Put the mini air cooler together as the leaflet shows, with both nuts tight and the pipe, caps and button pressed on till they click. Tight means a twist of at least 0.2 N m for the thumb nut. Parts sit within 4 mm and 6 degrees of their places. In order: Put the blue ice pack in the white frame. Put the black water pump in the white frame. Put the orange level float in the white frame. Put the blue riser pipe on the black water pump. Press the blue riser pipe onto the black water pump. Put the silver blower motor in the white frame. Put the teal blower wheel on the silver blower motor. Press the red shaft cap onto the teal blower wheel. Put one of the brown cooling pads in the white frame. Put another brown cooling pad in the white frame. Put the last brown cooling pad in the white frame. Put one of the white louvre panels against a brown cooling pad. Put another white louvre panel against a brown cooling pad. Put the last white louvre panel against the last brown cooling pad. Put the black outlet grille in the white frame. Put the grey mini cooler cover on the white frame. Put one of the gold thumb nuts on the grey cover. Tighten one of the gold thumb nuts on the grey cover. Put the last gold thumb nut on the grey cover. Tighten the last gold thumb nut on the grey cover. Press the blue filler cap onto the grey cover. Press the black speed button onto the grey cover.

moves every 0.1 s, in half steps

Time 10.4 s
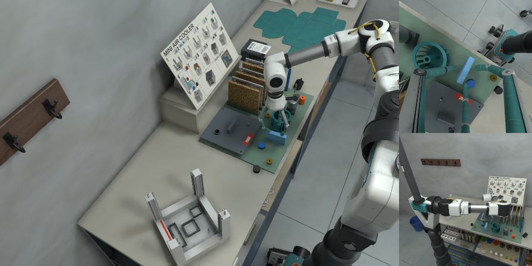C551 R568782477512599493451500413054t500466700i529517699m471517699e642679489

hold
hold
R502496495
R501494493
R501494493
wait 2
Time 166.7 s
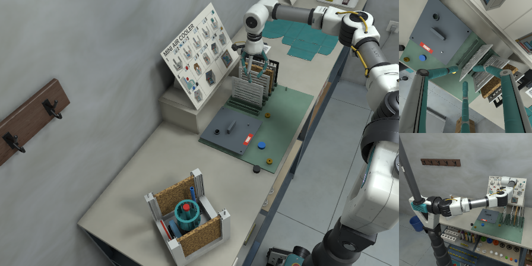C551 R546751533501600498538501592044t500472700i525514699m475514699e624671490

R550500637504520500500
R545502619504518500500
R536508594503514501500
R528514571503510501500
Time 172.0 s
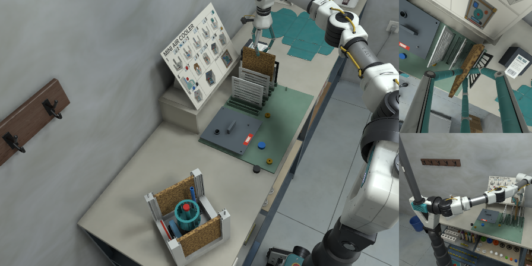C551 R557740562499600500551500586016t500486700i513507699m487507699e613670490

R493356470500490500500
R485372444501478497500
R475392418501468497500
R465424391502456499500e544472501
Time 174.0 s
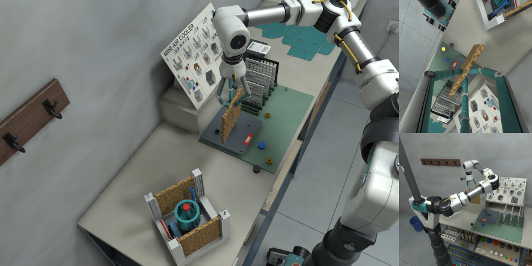C551 R516711448500600506409497541016t500486700i513507699m487507699e597650483

R446490340501434497500e394484453
R446490340501434497500e391484444
R446490340501434497500e391484435
R446492340500432496500e390486426
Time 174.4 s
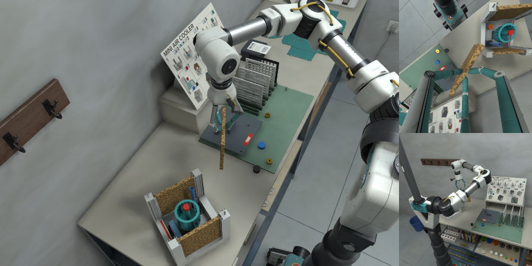C551 R506710421500600507400499503015t500486700i512506698m488506699e577646474

R446490340500434496500
R447490346501436497500
R453492357501440497500
R462494382501450497500
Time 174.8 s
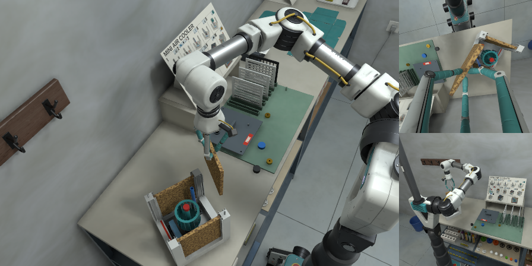C551 R498709399500600507405502469015t500486700i512506698m488506699e558644458

R472496408502462499500
R482506439500476500500
R491520464500486500500
R497528481
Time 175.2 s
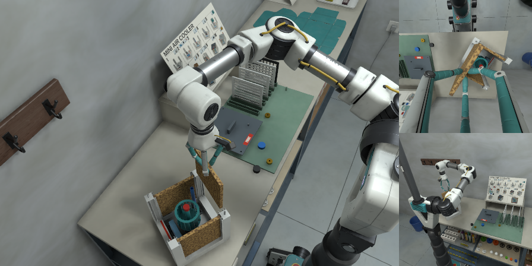C551 R494710386500600508412504452015t500486700i512506698m488506699e550645449

R499530494
R501522497501498502500
hold
hold
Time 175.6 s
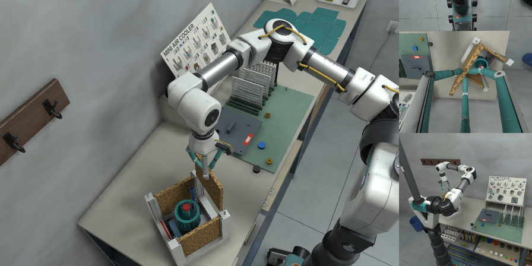C551 R494714386499600508413503451015t500486700i512506698m488506699e550647449

hold
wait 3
R499500498
hold
hold
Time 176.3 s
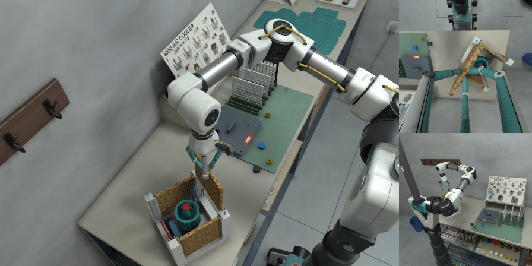C551 R493714386499600508413503451015t500486700i512506698m488506699e550647449

hold
hold
R502506499503500501500
R501512502504502503500
R503516501
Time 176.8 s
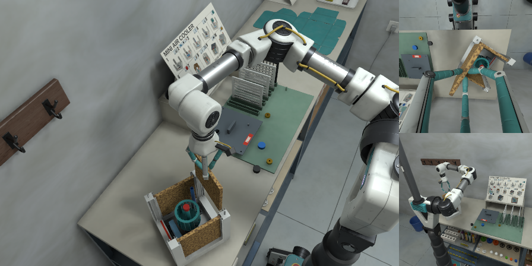C551 R493716386498600509413503451015t500486700i512506698m488506699e550648449

R501514497
R503510494
R504506491e499498498
R507502484
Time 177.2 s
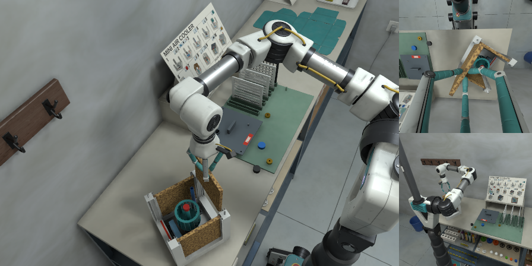C551 R494718386498600509412503452015t500486700i512506698m488506699e549648449

R510500481
hold
R505498488
hold
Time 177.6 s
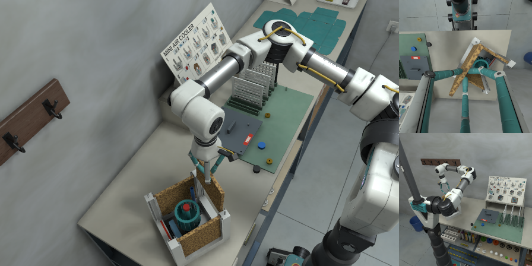C551 R495718384498600510412503452015t500486700i512506698m488506699e549648448

hold
hold
R499504503495500496500
R496510509490498494500
R494514515487500493500
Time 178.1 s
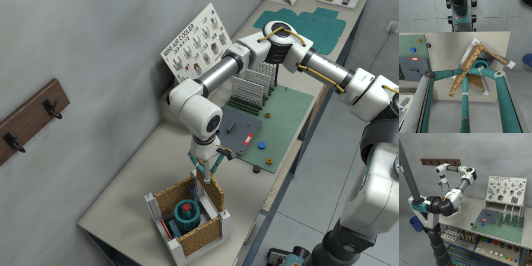C551 R494719384500600507413503452015t500486700i512506698m488506698e549649449

R492512514490500494500
R496508509494500497500
hold
R501500497
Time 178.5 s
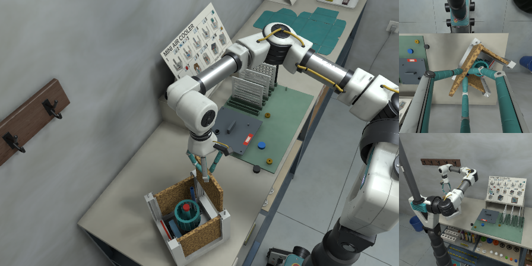C551 R493721386502600502413503451015t500486700i512506698m488506698e550652452

hold
hold
R499518498499500498500
R497540499501500497500
R496566500500500496500
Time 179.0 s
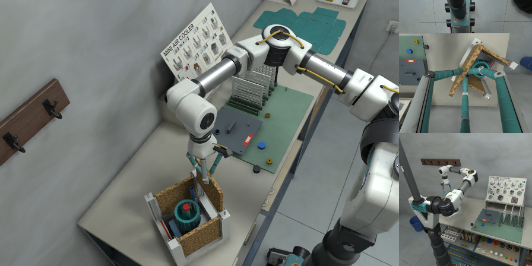C551 R493724387503600502413503451015t500486700i512506698m488506698e550654452

R493580499
R496596497
R499606498
R501612497
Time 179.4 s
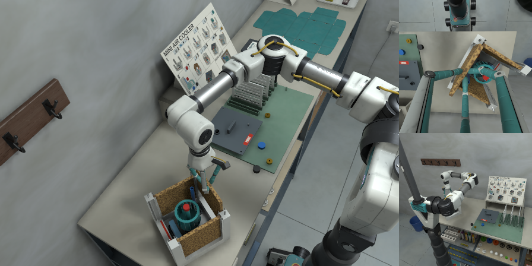C551 R492742387504600502413505451015t500486700i512506698m488506698e548662452

R501606497
R503588496e498540501
R503562496e496530497
R501534497e497518499
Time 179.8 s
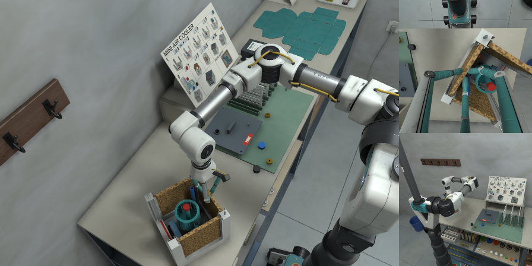C551 R493757387504600502413505451015t500486700i512506698m488506698e547670452

R501512497e498510501
R501504497
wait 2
R501500497t500502500i501501501m499501501
R501498497t500500501i499500500m500500501
Rt500499500i501500500m499500500
Rt500499499i502500499m498500499
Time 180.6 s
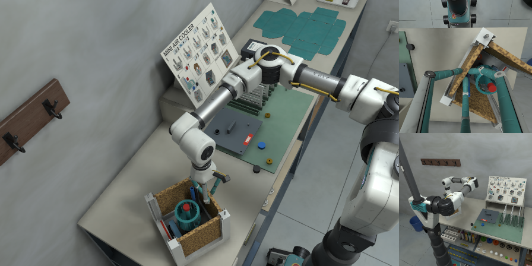C551 R492757387504600502413504451016t500485701i512507699m488507699e547671452

Rt500498499i503501500
Rt500497500i503501500m497501500
Rt500497500i503501500m497501500
R501494497t500497500i503501501m497502501
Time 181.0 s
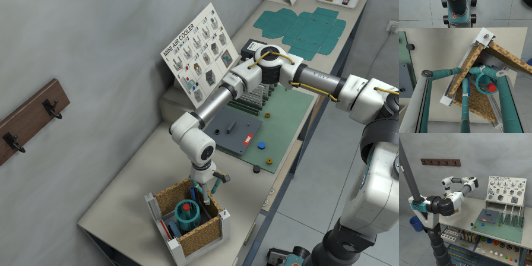C551 R492757387504600502413504451024t500481700i516508698m484508698e547671452

R502474499t500496500i504502501m496503501
R503452505502504499500i503503501
R510436522502514499500
R517436543502524499500m499501500
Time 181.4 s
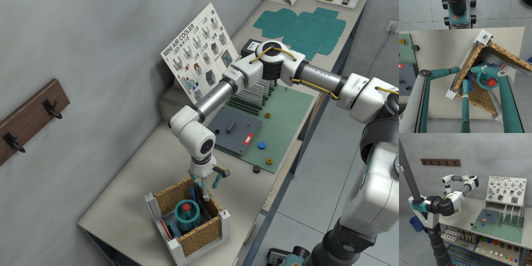C551 R493751388504600502412505453032t500477700i519511699m481511699e548668453

R523454567501536502500
R530474588501544502500
R538492609501556502500
R544500629503566501500
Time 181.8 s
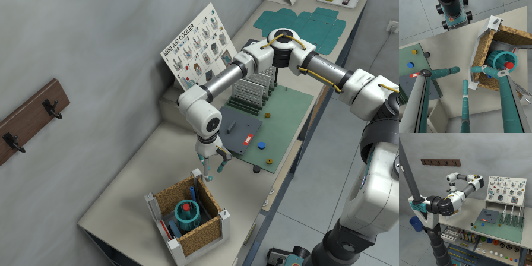C551 R498746405504600501402504481032t500477700i519511699m480511699e558665463

R549506642503572501500e603496583
R552506647503576501500
R553506649504578503500
R551504650504578503500
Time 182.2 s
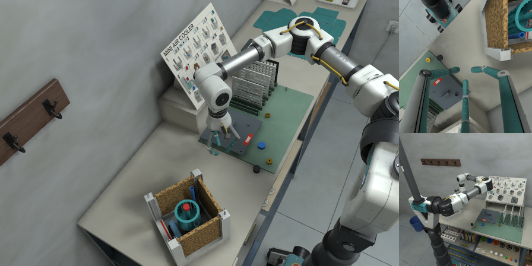C551 R507747431503600501404502526032t500477700i519511699m480511699e576665477

R551504650504578503500
R549504651503576501500
R551504650503578501500e603506537
R551504650501578502500e599502530
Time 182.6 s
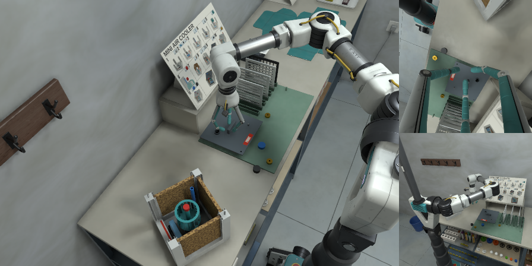C551 R516748458502600501426501567032t500477700i519511699m480511699e595666486

R551504650501578502500
R551506650501576502500
R551504650503576501500
R551504650503578501500
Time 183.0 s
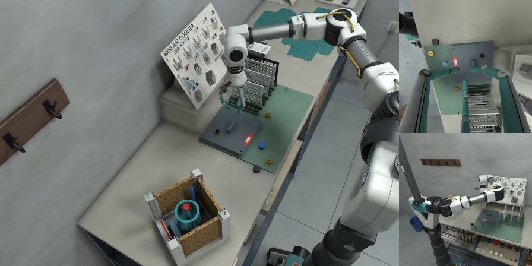C551 R523749481502600500458501591032t500477700i519511699m480511699e610667489

R551504650503578501500
R551504650503578501500
R551504650503576501500e533508502
R550504648504576503500e522506502
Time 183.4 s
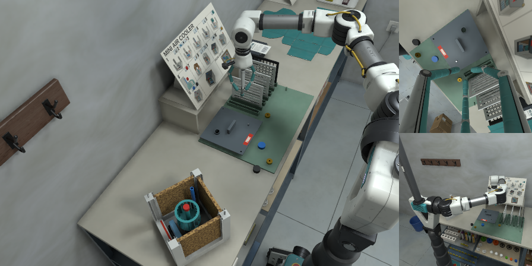C551 R533751511501600499509501600032t500477700i519511699m480511699e618669490

R545502635504570503500e512504500
R541502619503562501500e497504499
R533508594501550502500
R525518571501538502500
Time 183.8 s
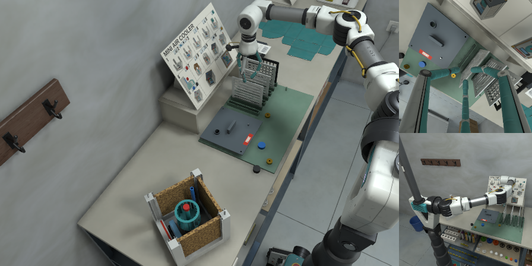C551 R540752531500600499544501590032t500477700i519511699m480511699e619670490

R517528543503524501500
R510534522
R504526507502504499500
R502514499
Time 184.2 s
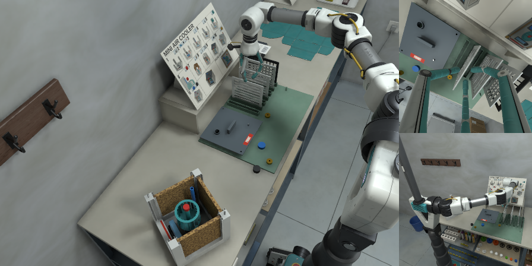C551 R541758536500600500551500586032t500477700i519511699m480511699e618672490

hold
hold
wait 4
R501494497
hold
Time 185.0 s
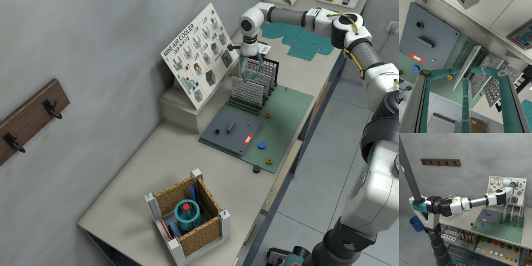C551 R541758536500600500551500586032t500477700i519511699m480511699e618672490

hold
hold
R501506497t500504499i498499500m502499500
R501516497t500506499i496498500m504498500
R501526497t500505500i496498500m504498500
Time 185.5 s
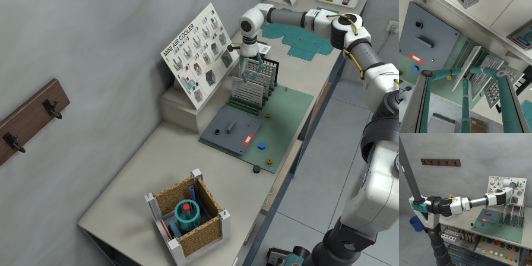C551 R541760537500600500551500586025t500482699i517510699m483510699e617673490

R501528497t500503500i496498500m504498500
R503524496t500503499i495497498m505497498
R503518496t500501500i499499500m501499500
Rt500503499i497498499m503498499
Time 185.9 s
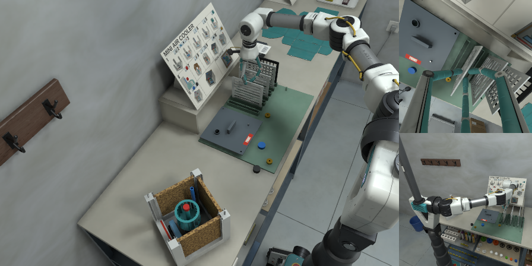C551 R541764537500600500551500586018t500485699i513508699m487508699e617675490

Rt500507498i491495497m509495497
Rt500501500i499499500m501499500
Rt500496502i505502502m496502502
Rt500495502
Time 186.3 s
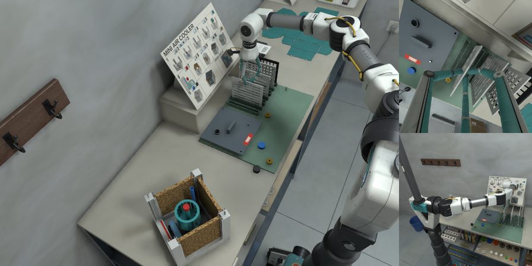C551 R541765537500600500551500586016t500485699i512507699m488507699e617675490

Rt500503501i496498501m503498501
Rt500504501i496498501m504498501
Rt500504500i495498500m505498500
Rt500506500i498499500m502499500
